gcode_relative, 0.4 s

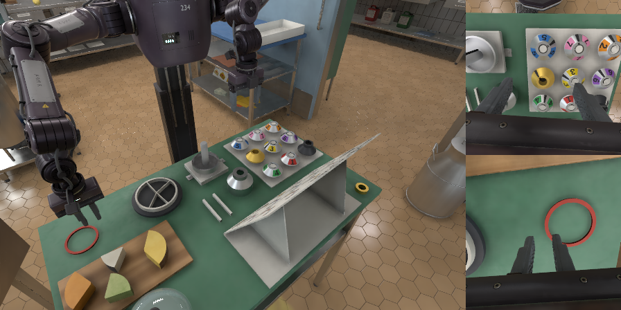R 553 -457 904, 0 0 -100, 14 -99 0, 24. L 448 104 1059, 0 0 -100, -8 100 0, 84. Base. Camera 1103 -301 1505, -66 36 -67, 48 88 0

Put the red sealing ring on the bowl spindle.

T2 G91 G1 X33.8 Y25.4 Z-32.4 A0.2 B0.0 C43.4 S84.0
